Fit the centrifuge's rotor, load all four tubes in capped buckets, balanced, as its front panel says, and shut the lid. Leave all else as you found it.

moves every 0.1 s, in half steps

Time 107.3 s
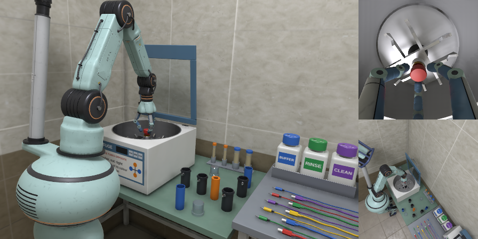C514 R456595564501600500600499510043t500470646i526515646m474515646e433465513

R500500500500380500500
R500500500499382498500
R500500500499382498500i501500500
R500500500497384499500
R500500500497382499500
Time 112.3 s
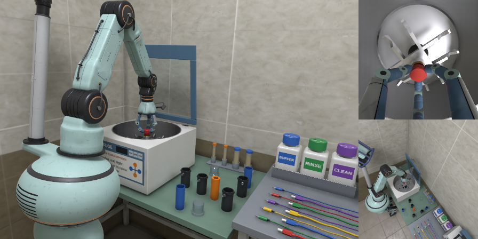C514 R456595564500600500484500401030t500477646i520511646m480512645e433465513

hold
Rt500511495i485492493m513490493
R498498501500500500500t500509496i488494495m510492495
hold
Rt500507497i491495496m507494496
R498500501500494500500t500503499i497498499m503498499
R498498501500482500500t500499500i501500500m499500500
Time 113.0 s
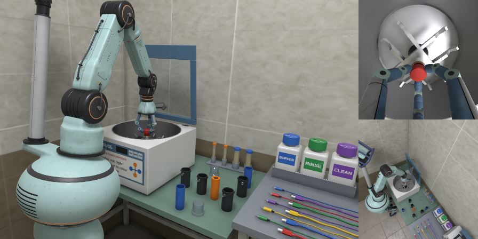C514 R456595564500600500483500402032t500476646i521512646m479512646e433465513

R498498501500442500500t500497500i502501500m497501500
R498500501500402500500t500496500i503502500m496502500
R500500500500384500500
R500500500500382500500m499501500
R500500500499382498500i502501500m500501500
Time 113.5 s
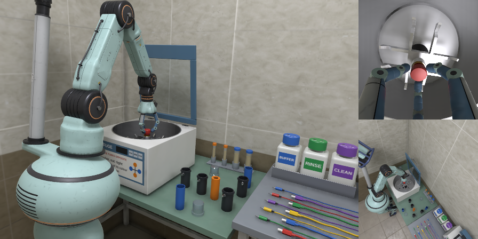C514 R456595564500600500561500421040t500472646i524514647m475514646e433465513

R500500500499382498500t500499501i502501500m499501501
R500500500500382500500t500498501i502501500
R502500499500382500500
R502500499500380500500t500499500m499501500
R500500500500380500500
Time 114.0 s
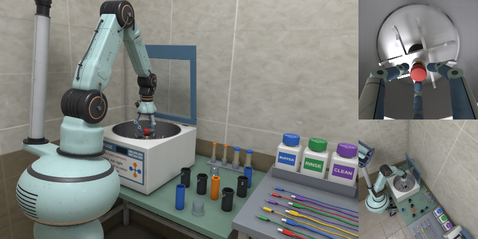C514 R456595564500600500598500520044t500470647i526515647m474515647e433465513

R500500500499380498500
R500500500499384498500
R498500501500382500500
R500500500500382500500
R500500500499382498500
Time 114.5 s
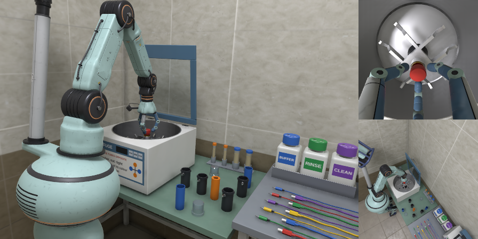C514 R456595564500600501513499599044t500470647i526515647m474515646e433465513

R500500500499382498500
R500500500499382498500
R500500500499380498500
R500500500499380498500
R500500500498382501500
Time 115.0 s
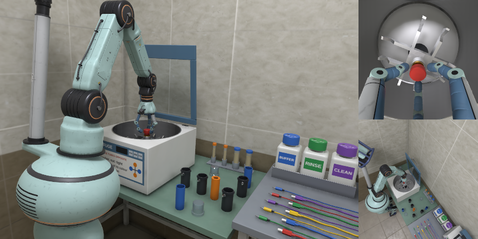C514 R456595564500600500416500554044t500470647i526515647m474515646e433465513

R500500500498382501500
R500500500499382498500
R500500500501382497500
R500500500500380500500
R500500500500380500500
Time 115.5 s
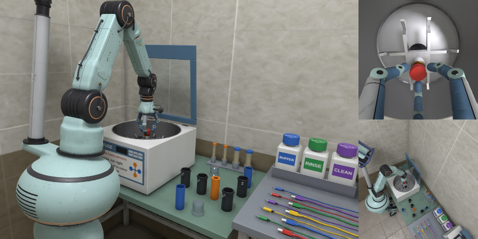C514 R456595564500600500414500448044t500470647i526515647m474515646e433465513

R500500500499390498500
R500500500499430498500
hold
hold
hold
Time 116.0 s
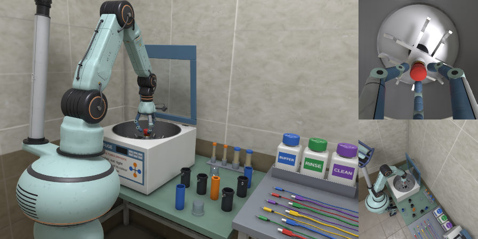C514 R456595564500600500443500418044t500470647i526515647m474515646e433465513

R500500500501506502500t500505500i496497500m504497500
R502500499501518502500
R502500499500554500500t500505500i496497500
R500500500500590500500t500505500i496498500m504498500
R498500501501606502500t500505500i496498500m504498500
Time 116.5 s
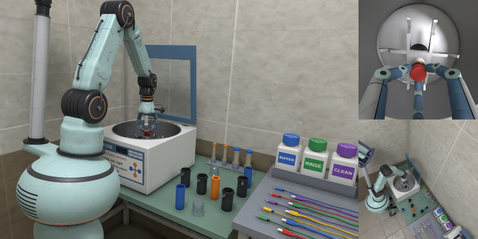C514 R456595564500600500416500446034t500475647i522512647m478513647e433465513

R500502500501610502500t500505498i494497498m505497498
R500502500500610500500t500515493i481490490m517490491
R500500500500610500500t500524487i470484481m527483482
R500500500501612502500t500525486i469483478m529483480
R500500500501612502500t500525486i468482478m530482479
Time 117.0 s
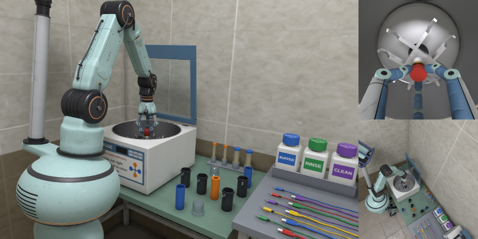C514 R456595564500600501416500554029t500478646i520511646m481512645e433465513

R500498500499610503500t500525486
R498498501499612503500
R498498501500610500500
R498498501500610500500
R500498500501612502500
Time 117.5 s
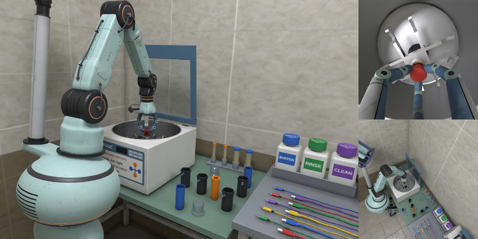C514 R456595564500600500504500600029t500478646i520511646m480512645e433465513

R500498500501612502500
R500498500500612500500
R500498500500604500500
R500498500501582502500
R500498500501552502500
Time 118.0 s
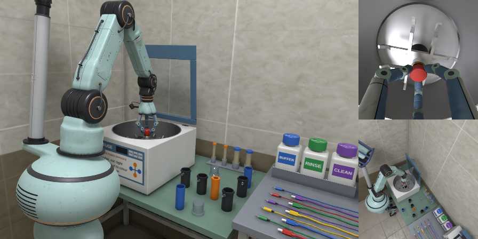C514 R456595564500600500578500562029t500478646i520511646m481512645e433465513

R500498500500538500500t500522488i470483480m527483482
R500498500500536500500t500517492i476487486m521486488
R500498500500536500500
R500498500500536500500
R500498500502536499500m521487488
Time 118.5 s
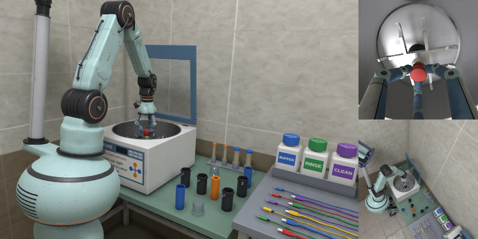C514 R456595564500600500596500528029t500478646i520511646m480511646e433465513

R500498500502536499500
R500498500501536502500
R500498500501536502500
R500498500500536500500
R500498500500536500500
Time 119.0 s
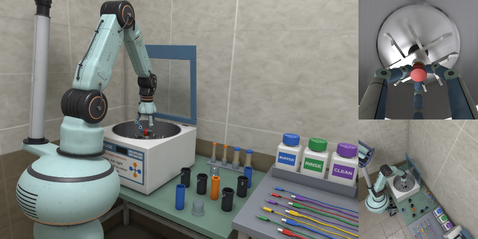C514 R456595564500600500600500494029t500478646i520511646m480512646e433465513

R500498500500536500500
R500498500500536500500
R500498500500536500500
R500498500500536500500
R500498500500536500500
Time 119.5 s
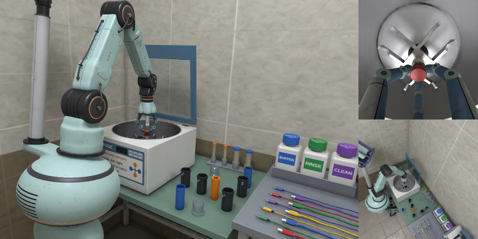C514 R456595564500600500592500461029t500478646i520511646m480511646e433465513

R500498500502536499500
R500498500502536499500
R500498500500534500500
R500498500500534500500
R500498500500536500500
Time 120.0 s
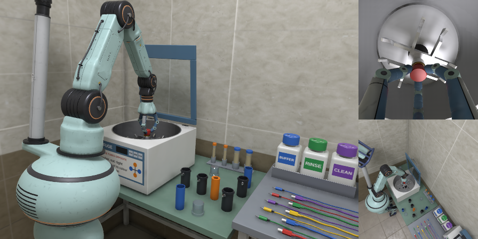C514 R456595564500600500574500432029t500478646i520511646m480511646e433465513

R500498500501538502500
R500498500501536502500
R500498500500536500500
R500498500500536500500
R500498500500536500500
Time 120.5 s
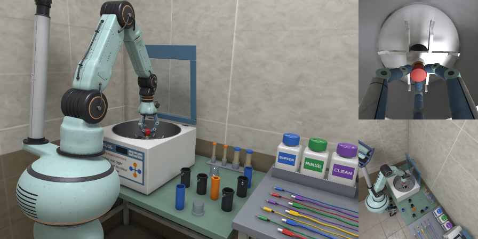C514 R456595564499600500546500411030t500478646i520511646m481512646e433465513

R500498500500536500500t500520490i473485483m524484485
R500498500500536500500t500523488i470484480m526482483
R500498500500536500500t500526486i467483477m528480480
R502498499502538499500i466484477
R502498499502534499500
